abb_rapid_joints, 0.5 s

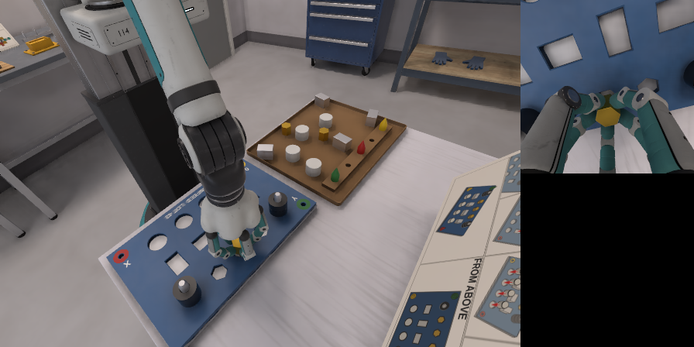R joints 17 62 82 -1 36 -35, 634 -181 53, 0 -1 -100, 95 30 -1, 22, tips 0 -18 146, 17 -5 145, 11 15 145, -11 16 146, -19 -6 146. Torso joints 807. Camera 874 -326 513, -51 48 -71, 74 67 -8
MoveAbsJ [17.4,61.7,81.9,-0.6,36.5,-34.5], vmax, fine, tool0;
g_MoveTo 22.1;
Set_thumb [0.0,-18.2,145.6];
Set_index [17.5,-5.5,145.5];
Set_middle [11.4,15.4,145.3];
Set_ring [-11.2,16.4,145.9];
Set_little [-18.7,-6.0,146.0];
Set_torso [807.1];

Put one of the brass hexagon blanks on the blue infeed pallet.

MoveAbsJ [17.4,63.1,81.5,-0.6,35.0,-34.0], vmax, fine, tool0;
g_MoveTo 7.2;
Set_thumb [0.0,4.0,131.6];
Set_index [-13.3,4.1,122.0];
Set_middle [-8.1,-9.7,123.3];
Set_ring [4.8,-13.7,120.9];
Set_little [13.3,4.5,121.8];
